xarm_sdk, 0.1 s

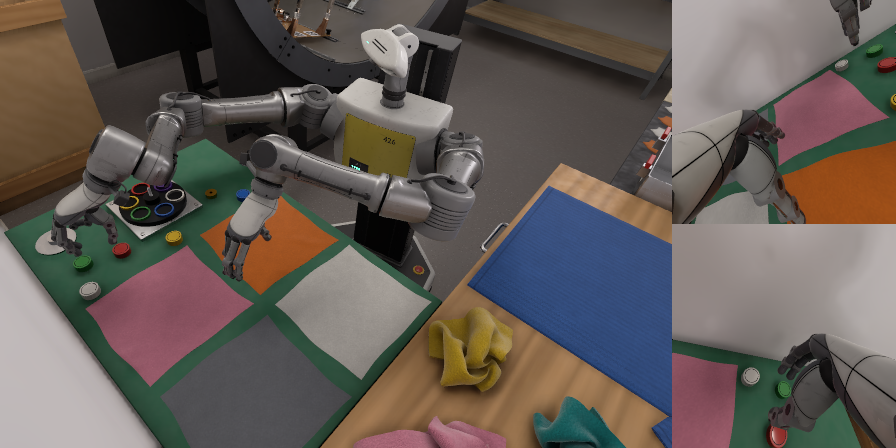R 793 -343 927, 0 1 -100, 77 -63 -1, 50, tips 13 18 134, 26 84 135, 7 84 135, -11 44 71. L 624 -72 905, 0 0 -100, -100 0 0, 104, tips 9 10 133, 25 -112 135, 7 -113 135, -11 -113 131. Base. Camera 1041 351 1593, -62 -32 -71, -50 86 6
right.set_servo_cartesian([793.1, -343.1, 926.9, -179.6, -0.1, 50.6])
right.set_gripper_position(411)
right.move_thumb(13.2, 17.8, 134.0)
right.move_index(25.9, 83.7, 135.5)
right.move_middle(6.6, 84.4, 135.0)
right.move_ring(-10.7, 43.8, 71.2)
left.set_servo_cartesian([623.5, -71.8, 905.1, 179.9, 0.1, -90.0])
left.set_gripper_position(850)
left.move_thumb(8.8, 9.9, 133.1)
left.move_index(24.9, -112.5, 134.8)
left.move_middle(6.5, -112.6, 135.3)
left.move_ring(-11.4, -113.2, 131.3)
base.move(0.0, 0.0, 0.0)

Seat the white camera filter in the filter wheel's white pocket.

right.set_servo_cartesian([812.0, -337.7, 921.5, -180.2, 0.1, 40.6])
right.set_gripper_position(410)
right.move_thumb(13.1, 17.9, 134.0)
right.move_index(25.9, 83.6, 135.5)
right.move_middle(6.5, 83.6, 134.9)
right.move_ring(-10.7, 44.1, 70.5)
left.set_servo_cartesian([623.5, -71.8, 905.1, 179.9, 0.0, -90.0])
